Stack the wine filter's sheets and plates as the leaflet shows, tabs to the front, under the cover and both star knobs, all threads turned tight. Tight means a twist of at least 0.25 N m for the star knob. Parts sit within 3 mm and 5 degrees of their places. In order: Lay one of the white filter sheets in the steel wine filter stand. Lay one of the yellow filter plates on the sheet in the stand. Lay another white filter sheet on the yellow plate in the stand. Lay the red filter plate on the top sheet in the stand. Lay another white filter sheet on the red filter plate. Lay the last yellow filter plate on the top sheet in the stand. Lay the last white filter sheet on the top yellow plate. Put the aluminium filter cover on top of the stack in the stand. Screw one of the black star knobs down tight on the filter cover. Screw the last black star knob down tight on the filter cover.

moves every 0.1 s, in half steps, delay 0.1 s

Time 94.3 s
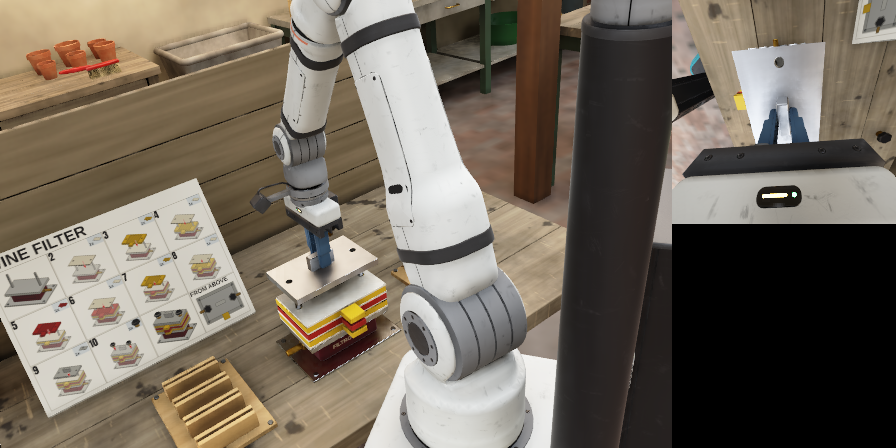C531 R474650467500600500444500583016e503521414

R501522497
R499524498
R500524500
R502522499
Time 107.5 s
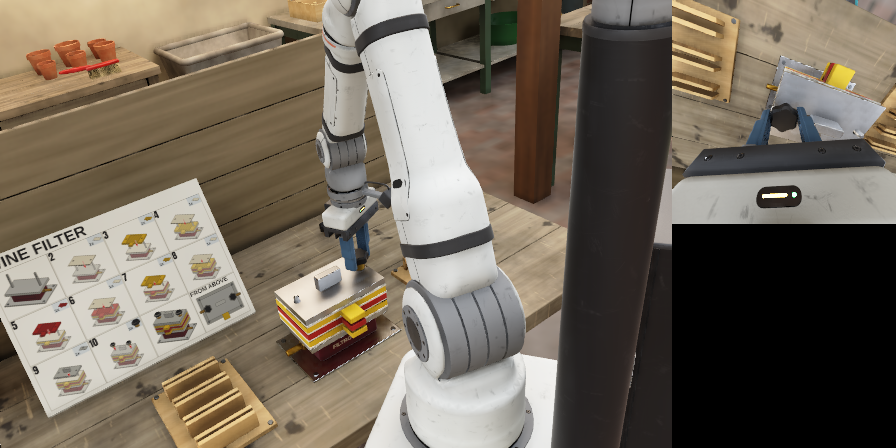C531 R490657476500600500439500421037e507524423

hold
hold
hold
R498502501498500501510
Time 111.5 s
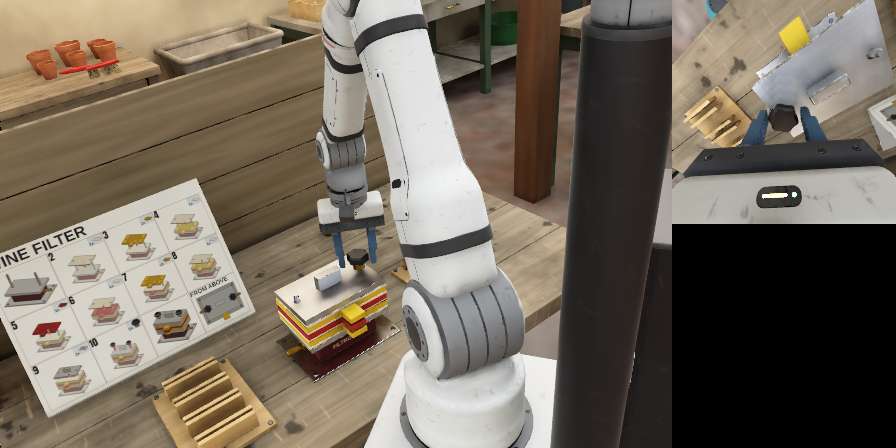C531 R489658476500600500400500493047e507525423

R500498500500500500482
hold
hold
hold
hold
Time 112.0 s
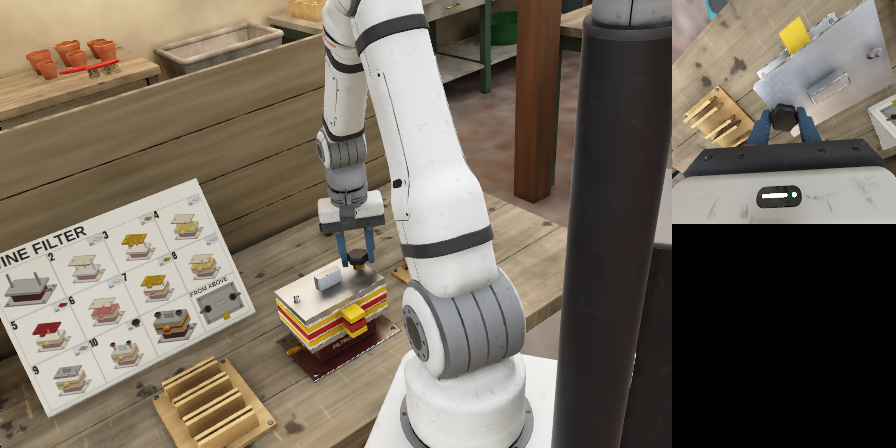C531 R490658476500600500400500493037e507524423

hold
R500500500500526500500
R500500500500568500500
R500500500500604500500
R498500501499616498500
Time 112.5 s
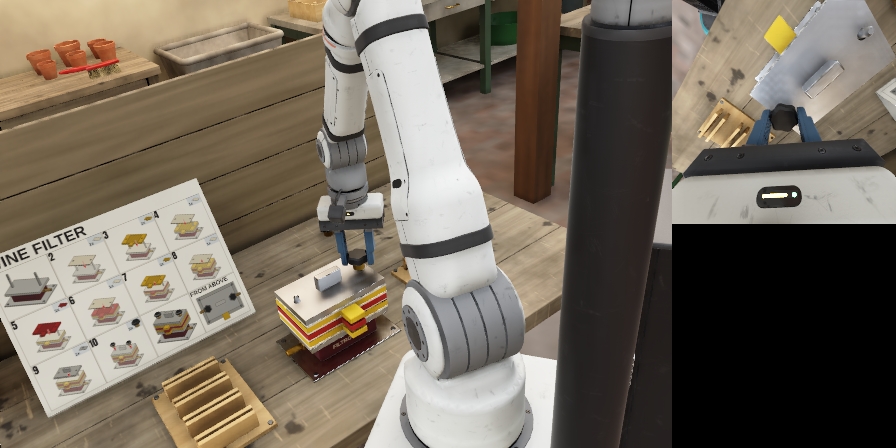C531 R490658476500600500403500523037e507524423

R498500501499618498500
R498500501499618498500
R498500501499618498500
R498500501499618498500
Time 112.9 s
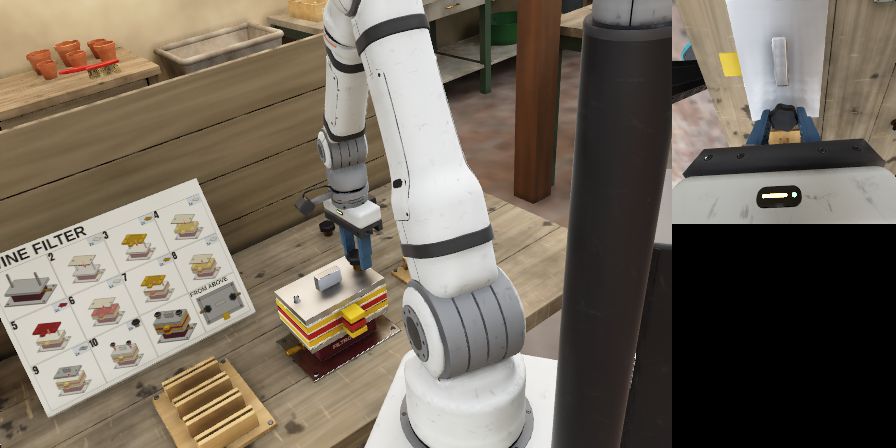C531 R490658476499600500451500587037e507524423

R498500501499618498500
R498500501499618498500
R498500501499618498500
R498500501499618498500
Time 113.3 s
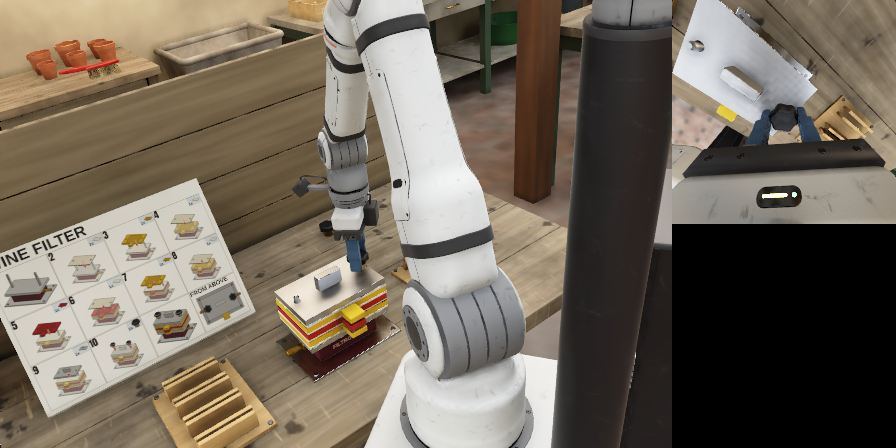C531 R490658475499600501530500595037e507524423

R498500501499618498500
R498500501497618499500
R499500503497618499500
R499500503497618499500
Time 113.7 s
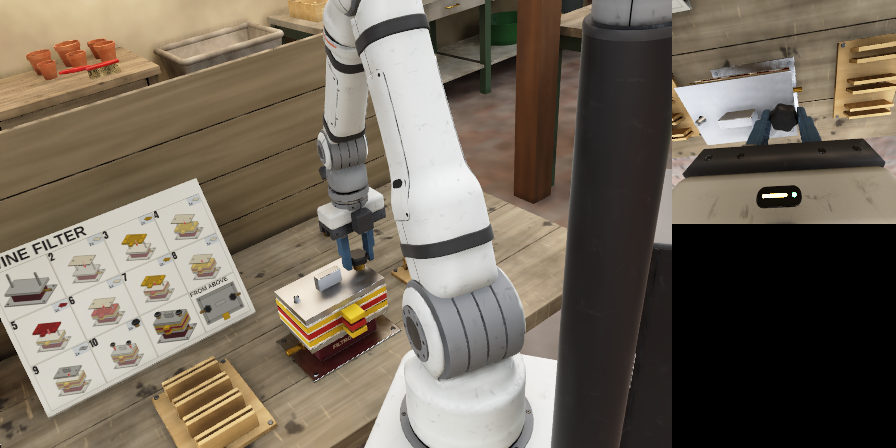C531 R490658475500600501590500543037e507524423

R499500503499618498500
R499500503499618498500
R499500503499618498500
R499500503499618498500
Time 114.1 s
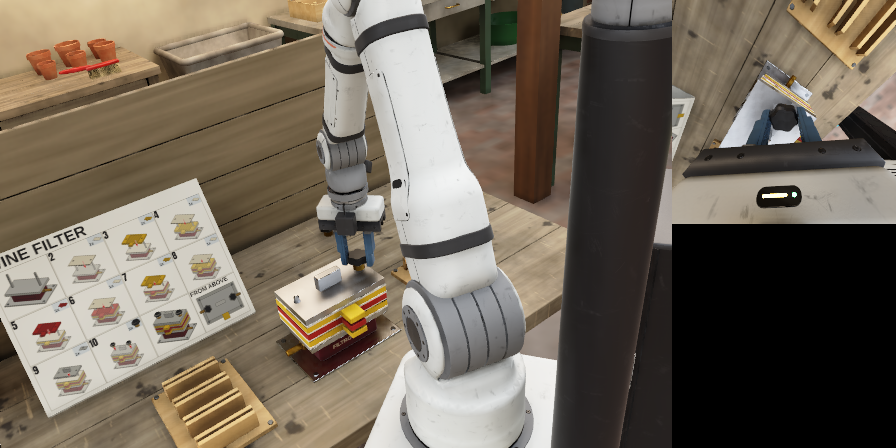C531 R490658475500600501593500463037e507524423

R499500503499618498500
R499500503499618498500
R501500502497618499500
R501500502499618498500
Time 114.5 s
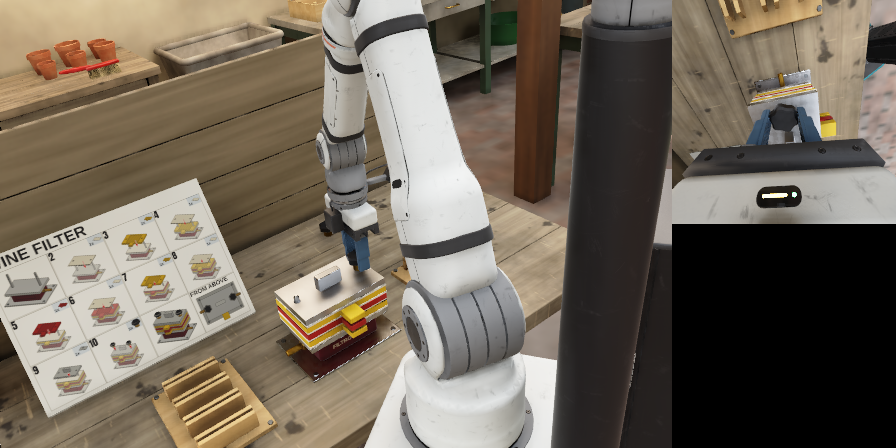C531 R489658475500600501536501407037e507524423

R501500502499618498500
R501500502499618498500
R500500500499618498500
R500500500499618498500
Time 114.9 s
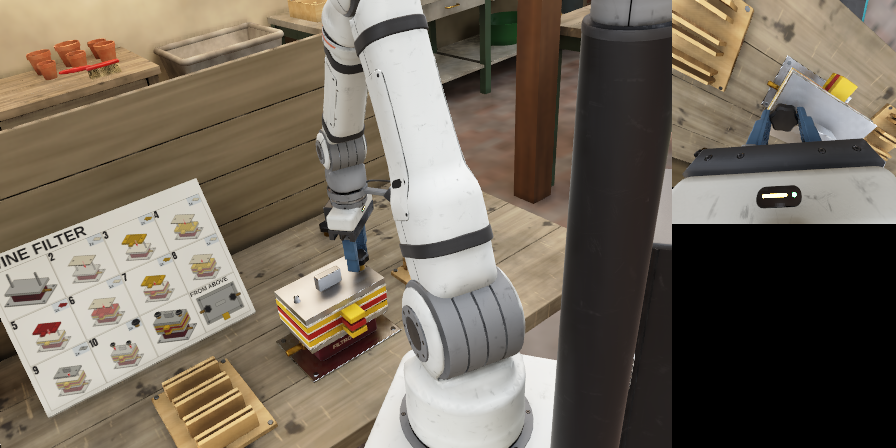C531 R489658476500600501456500410037e507524423

R500500500497594499500
R500500500498550501500
hold
hold
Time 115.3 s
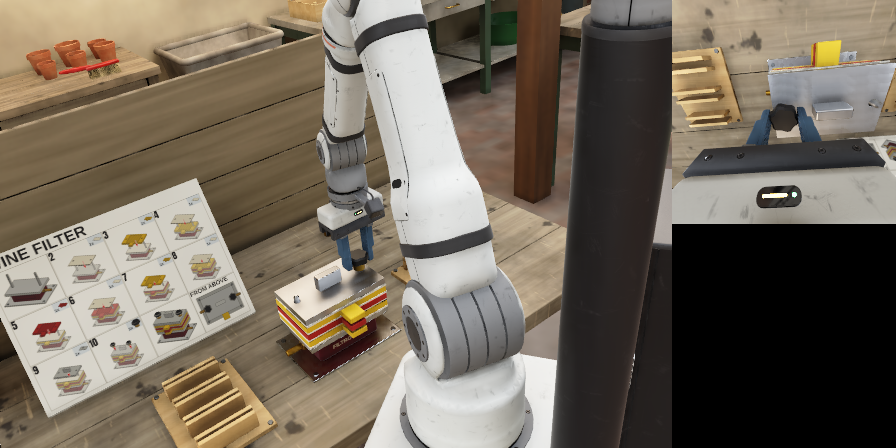C531 R490658476500600500417500445037e507524423

R500500500500500500510
hold
hold
hold
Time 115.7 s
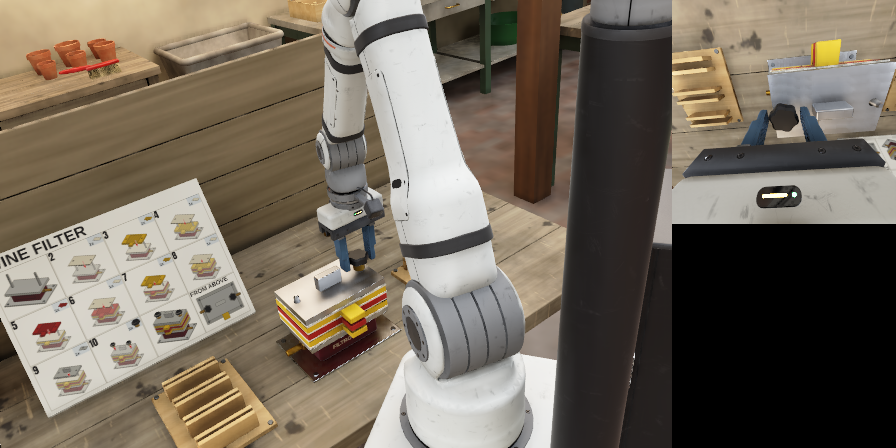C531 R489658476500600501417500445047e507524423

R500500500498492501500
R500500500498454501500
R500500500500412500500
R502500499500388500500
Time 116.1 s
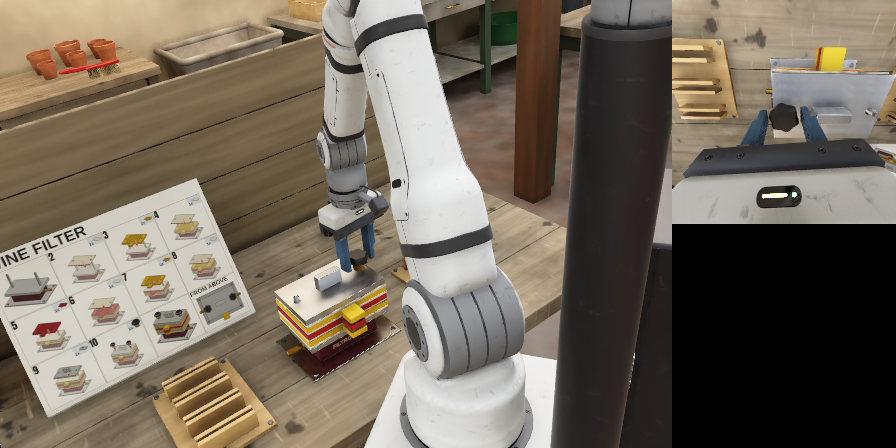C531 R489658476500600500429500429047e507525423

R502500499500384500500
R500500500500382500500
R500500500500382500500
R500500500498382501500
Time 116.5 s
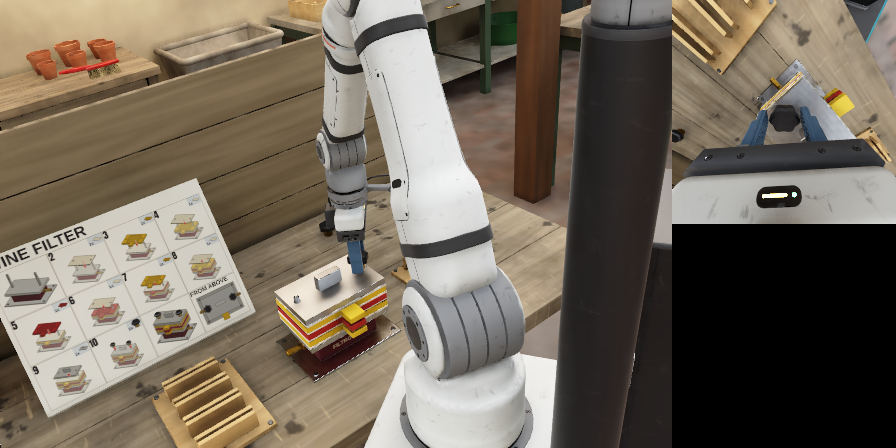C531 R490658476500600500503500400047e507525423

R500500500498382501500
R500500500499382503500
R500498500501382502500
R500498500500382500500
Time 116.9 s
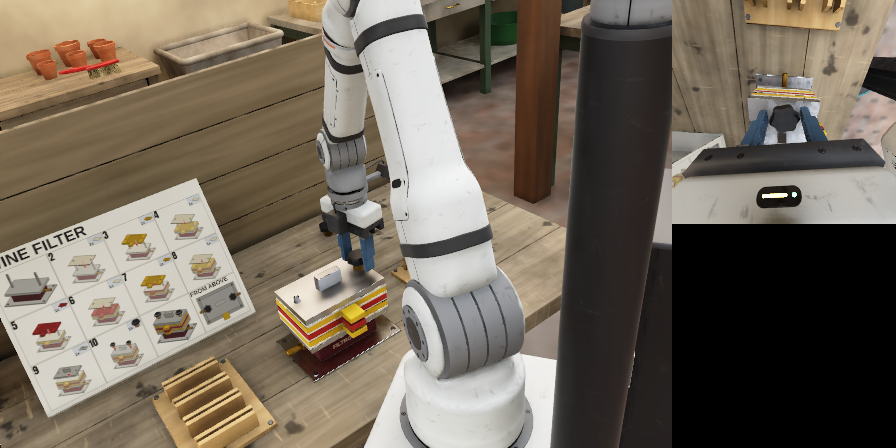C531 R490658476500600500575500434047e507525423

R500500500500382500500
R500500500498382501500
R500500500498382501500
R500500500500382500500
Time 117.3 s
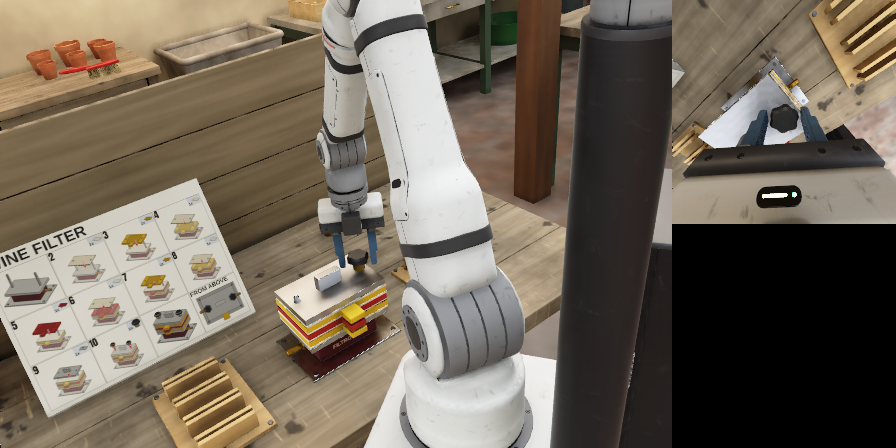C531 R490658476500600500599500511047e507525423

R500500500501382502500
R500500500501382502500
R500500500500384500500
R500500500500382500500
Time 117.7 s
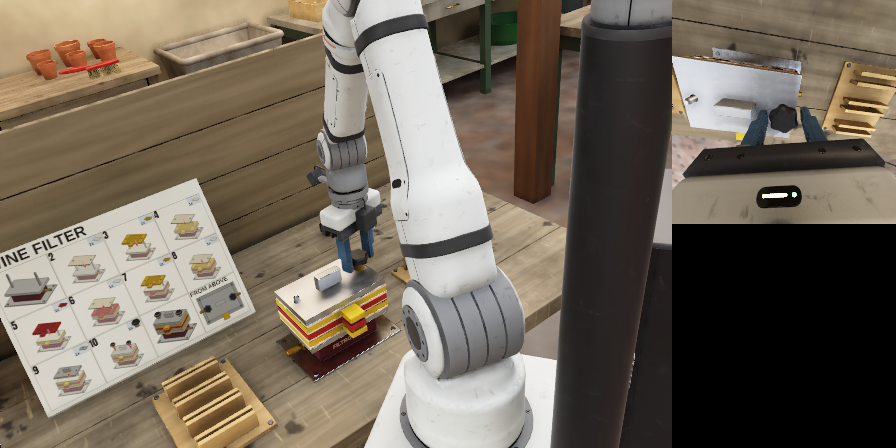C531 R490658476500600500560500580047e507525423

R500500500500382500500
R500498500498382501500
R500498500500382500500
R500500500501382502500
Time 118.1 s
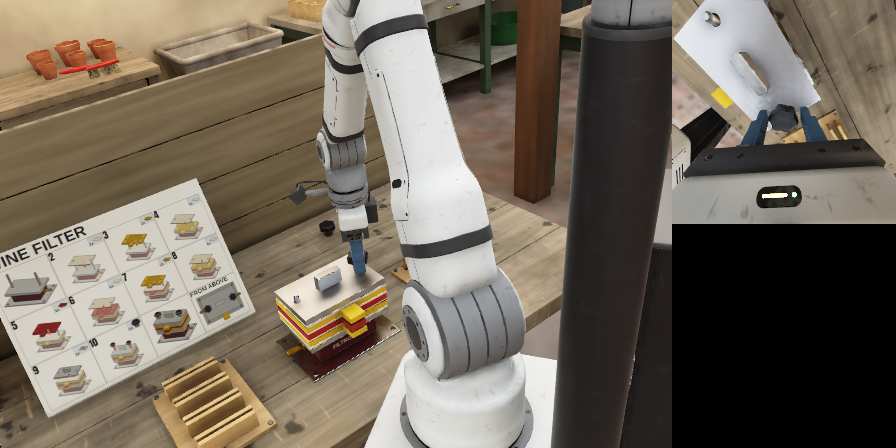C531 R490658476500600500482500598047e507525423

R500500500501382502500
R502500499498382501500
R500500500500382500500
R500500500500382500500
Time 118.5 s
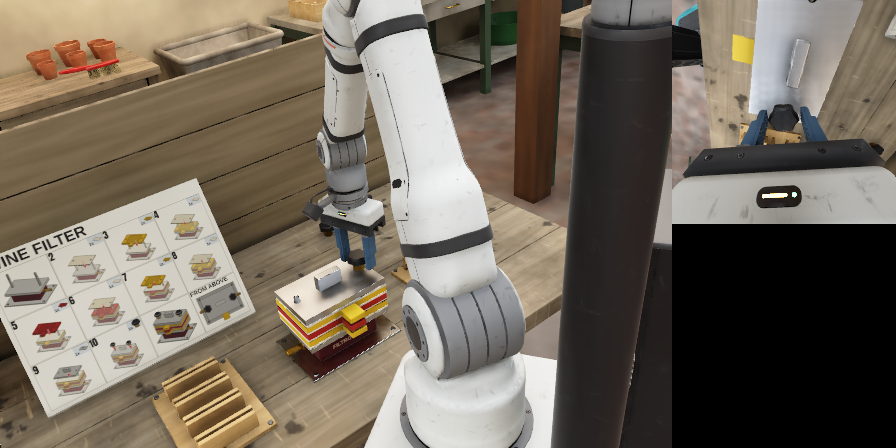C531 R490658476500600499416500554047e507525423

R500500500501390502500
R500500500500428500500
hold
hold
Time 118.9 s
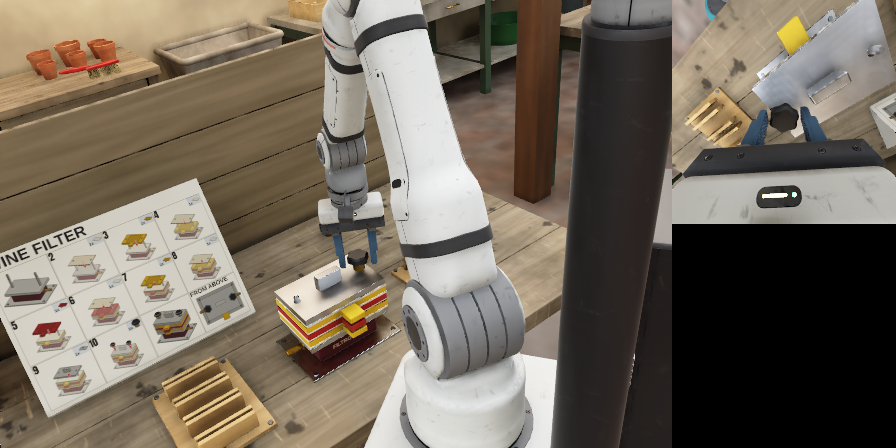C531 R490658476500600500400500494047e507525423

hold
R500498500500500500481
hold
hold
hold
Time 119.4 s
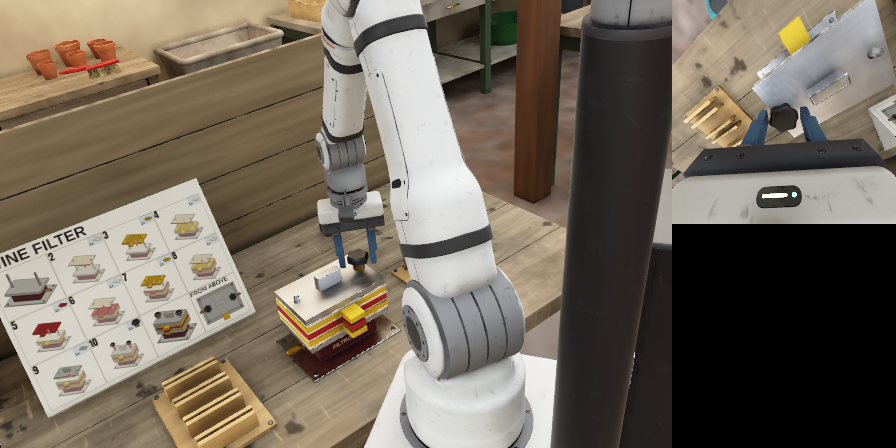C531 R489658476500600500400500494041e507525423

hold
hold
R500500500500508500500
R500500500500546500500
R500500500500588500500
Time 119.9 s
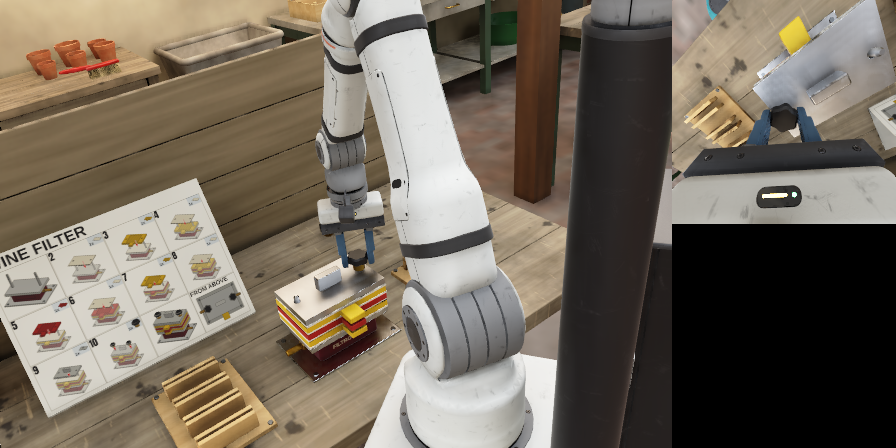C531 R490658476500600500400500495037e507525423

R500500500500612500500
R500500500500616500500
R500500500500618500500
R500500500500618500500
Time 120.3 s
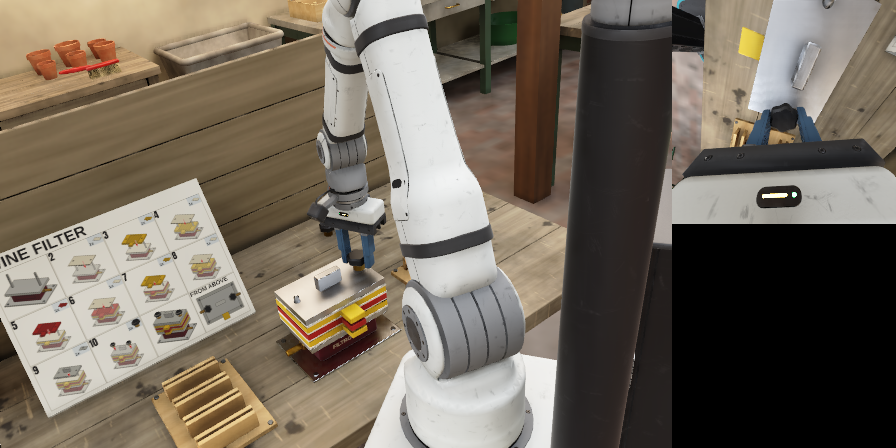C531 R490658476500600500420500560037e507525423

R498500501499618498500
R498500501499618498500
R498500501499618498500
R498500501499618498500
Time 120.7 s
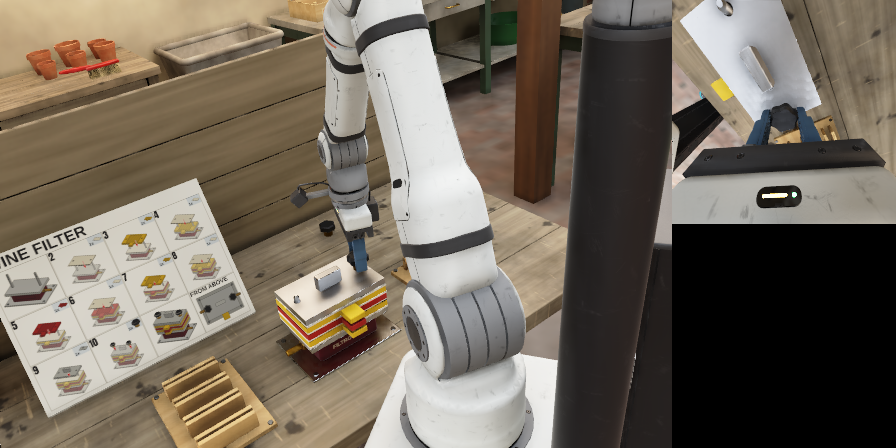C531 R490658475499600500489500599037e507525423

R498500501499618498500
R498500501499618498500
R498500501498616496500
R498500501498616496500
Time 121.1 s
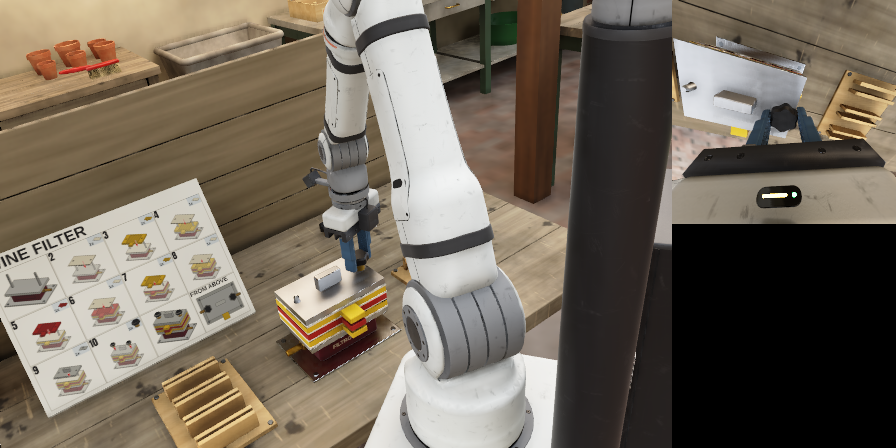C531 R490658475499600501566500575037e507524423

R499500503499618498500
R499500503499618498500
R499500503499618498500
R499500503499618498500
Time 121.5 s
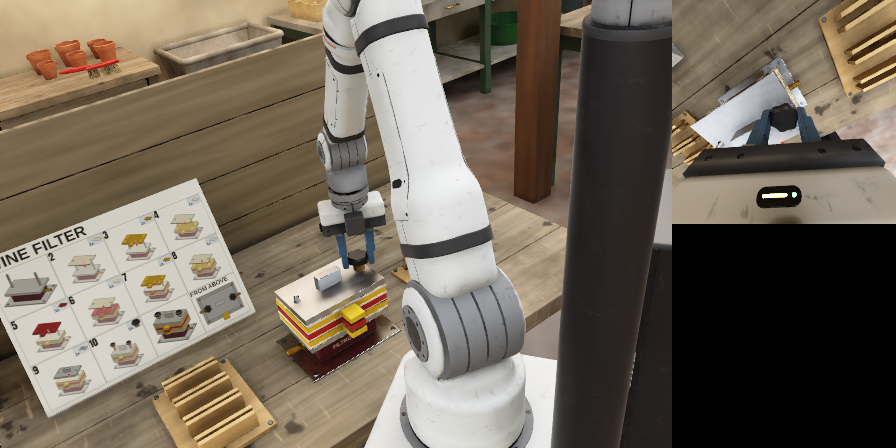C531 R490658475500600500600500504037e507525423

R501500502499618498500
R501500502499618498500
R501500502499618498500
R501500502499618498500
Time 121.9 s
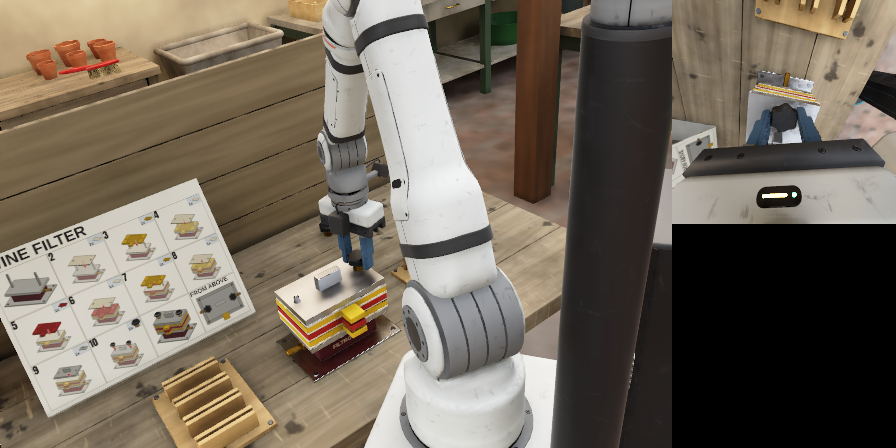C531 R489658475499600501571501429037e507524423

R501500502497616499500
R501500502497616499500
R501500502497618499500
R500500500497618499500
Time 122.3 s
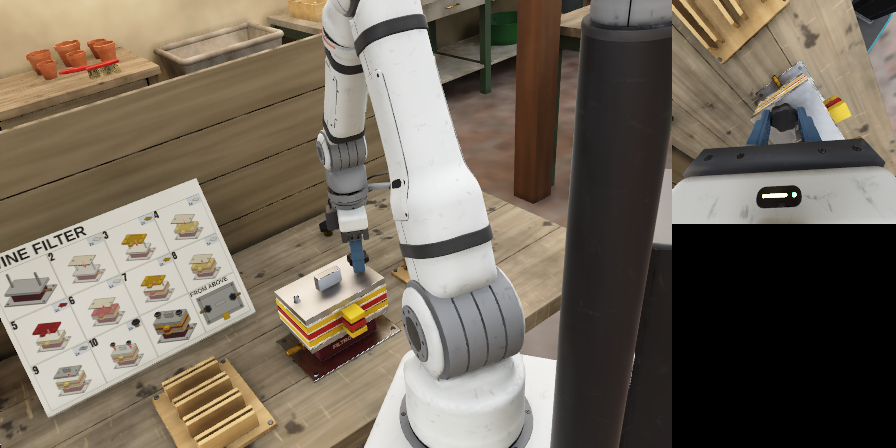C531 R489658475499600501497501400037e507524423

R500500500497618499500
R500500500497610499500
R500500500497572499500
R500500500497530499500
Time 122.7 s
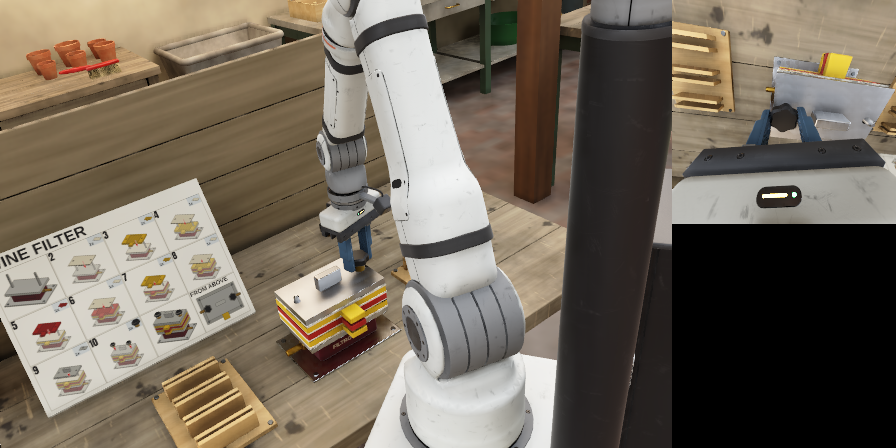C531 R490658476500600501426501433037e507525423

hold
hold
R500500500497500499510
hold
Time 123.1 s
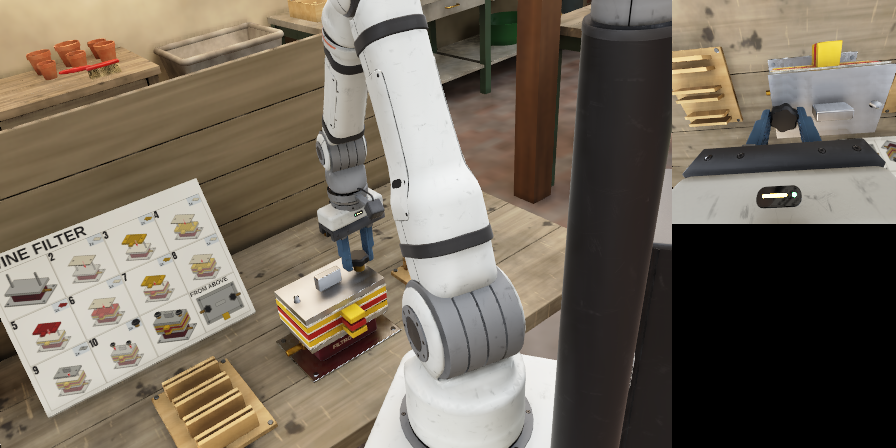C531 R490658476500600501417501444037e507525423

hold
hold
R502500499500492500500
R502500499500454500500
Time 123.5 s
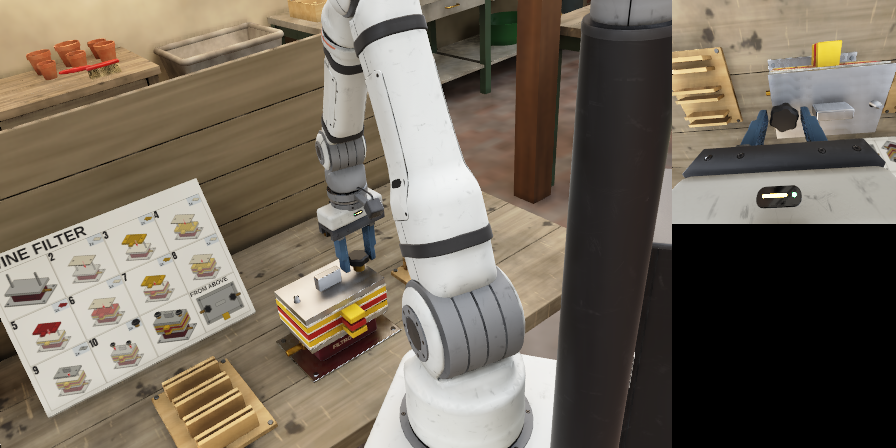C531 R489658476500600500417500444047e507525423

R500500500498412501500
R499500498498388501500
R500500500499384503500
R500500500501382502500
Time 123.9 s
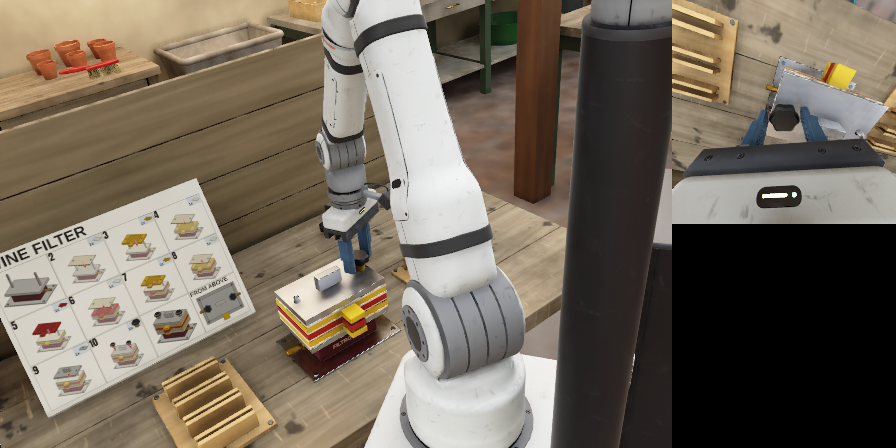C531 R490658476500600500455500411047e507525424

R500500500501382502500
R500500500500382500500
R500498500498382501500
R500498500498382501500
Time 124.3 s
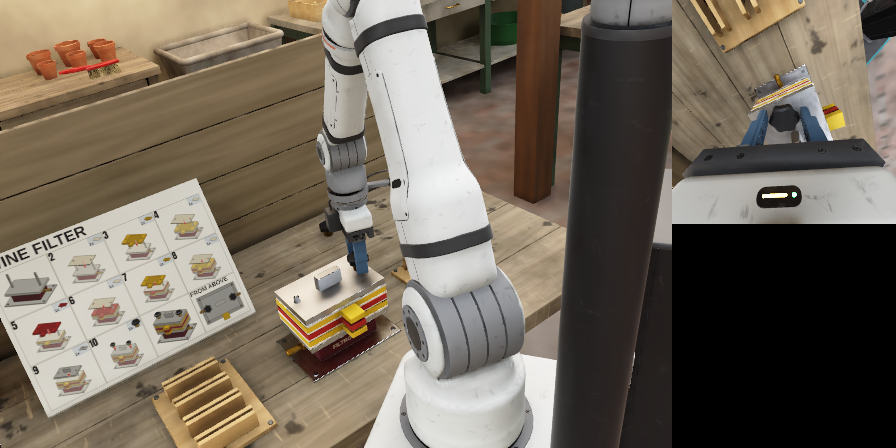C531 R490658476500600500534500406047e507525423

R500500500500382500500
R500500500501382502500
R500500500501382502500
R502500499498382501500
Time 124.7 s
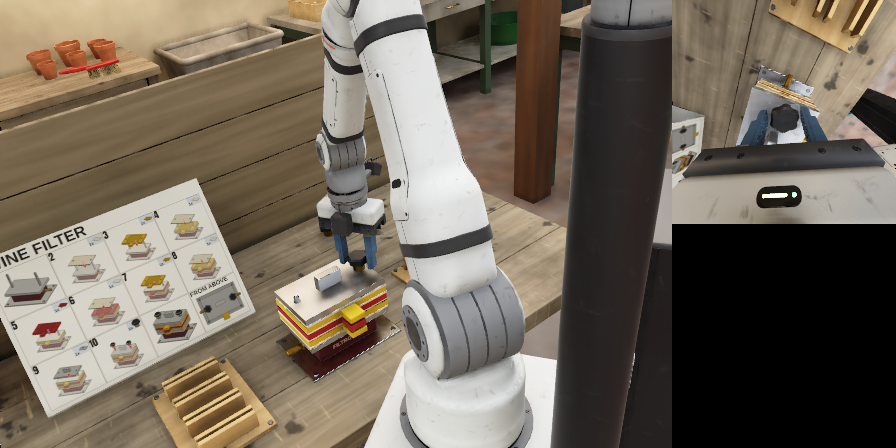C531 R489658476500600500592500461047e507525423

R500500500500382500500
R500500500500382500500
R500500500500382500500
R500500500500382500500
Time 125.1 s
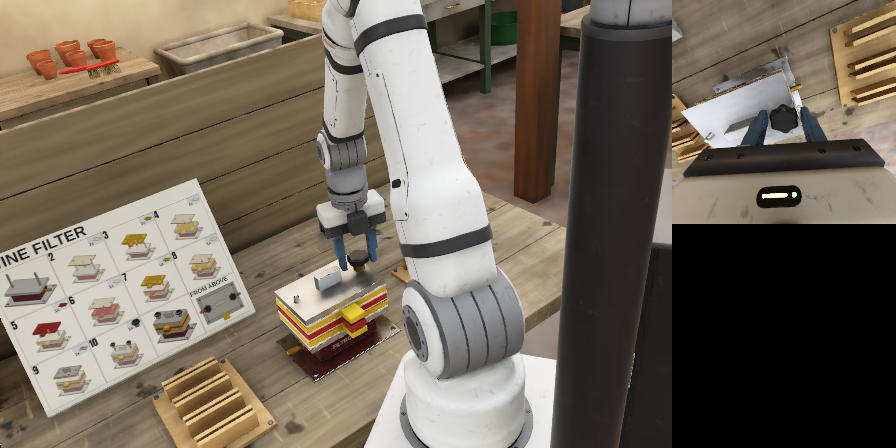C531 R490658476500600500591500541047e507525423

R500500500498382501500
R500500500498382501500
R500500500501382502500
R500500500501382502500
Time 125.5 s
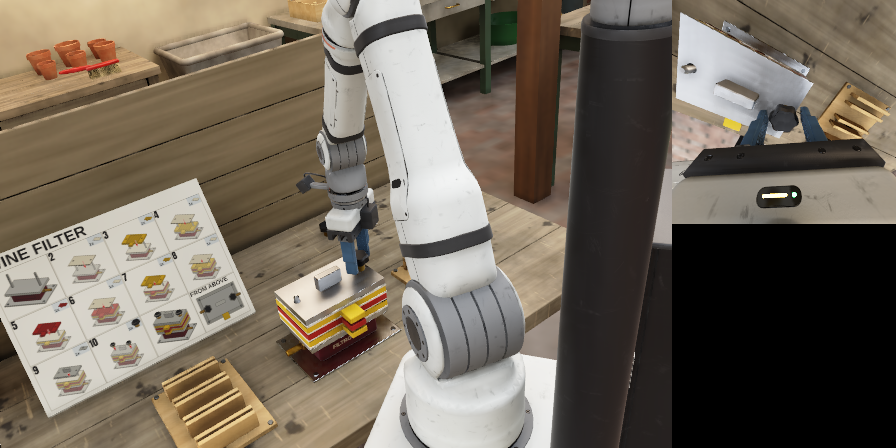C531 R490658476500600499531501595047e507525424

R502498499500382500500
R500498500500384500500
R500500500501384502500
R500500500501382502500
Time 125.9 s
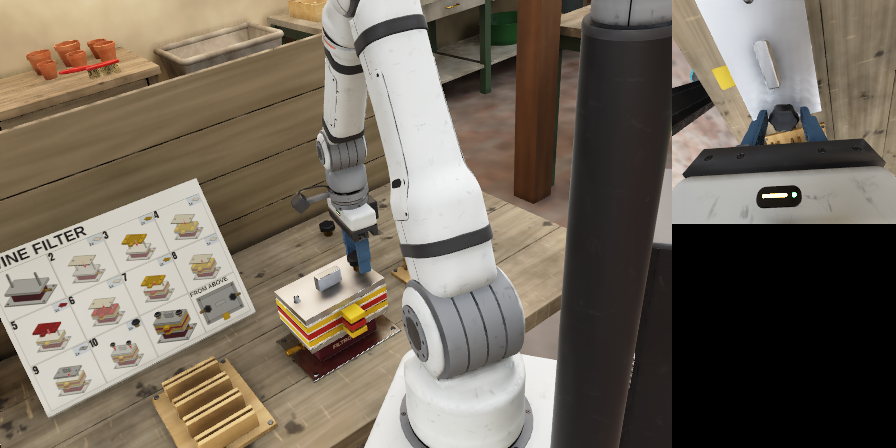C531 R490658476500600500452500588047e507525423

R500500500500382500500
R500500500500382500500
R500500500498390501500
R500500500498428501500
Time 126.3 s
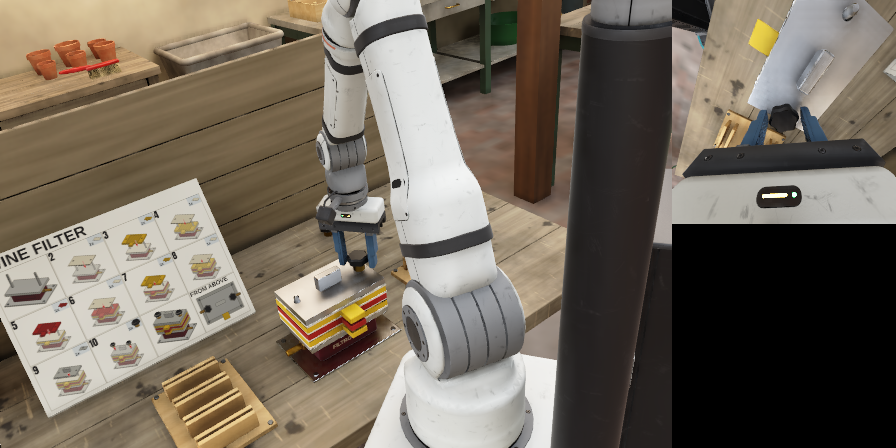C531 R490658476500600500403500525047e507525423

R500498500500470500500
hold
hold
hold
